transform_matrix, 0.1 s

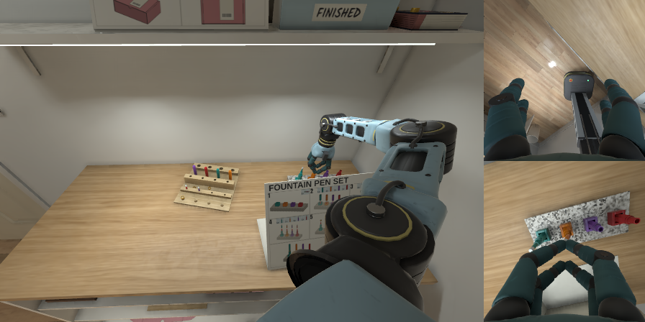R 285 -694 134, 2 -2 -100, -83 -55 0, 0, tips 18 -4 130, 19 8 130, -19 7 130, -19 -5 130. L 508 218 386, 0 0 -100, 0 -100 0, 112, tips 19 66 131, 19 -66 131, -19 -66 131, -19 66 131. Base. Head -46 41. Camera 109 -54 682, 52 -54 -66, -72 -70 0
right matrix: 0.551 -0.834 0.020 0.285 -0.834 -0.552 -0.022 -0.694 0.029 -0.004 -1.000 0.134; gripper: 0.000; thumb: 0.018 -0.004 0.130; index: 0.019 0.008 0.130; middle: -0.019 0.007 0.130; ring: -0.019 -0.005 0.130
left matrix: 1.000 0.000 -0.001 0.508 0.000 -1.000 -0.004 0.218 -0.001 0.004 -1.000 0.386; gripper: 0.112; thumb: 0.019 0.066 0.131; index: 0.019 -0.066 0.131; middle: -0.019 -0.066 0.131; ring: -0.019 0.066 0.131
base: 0.000 0.000 0.000
head: -0.799 0.721

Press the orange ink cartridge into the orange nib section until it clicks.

right matrix: 0.551 -0.835 0.003 0.283 -0.835 -0.551 -0.004 -0.696 0.005 0.000 -1.000 0.123; thumb: 0.018 0.001 0.128; index: 0.019 -0.002 0.127; middle: -0.019 0.001 0.128; ring: -0.019 0.002 0.127
left matrix: 1.000 0.000 -0.002 0.509 0.000 -1.000 0.000 0.215 -0.002 0.000 -1.000 0.386
head: -0.797 0.721
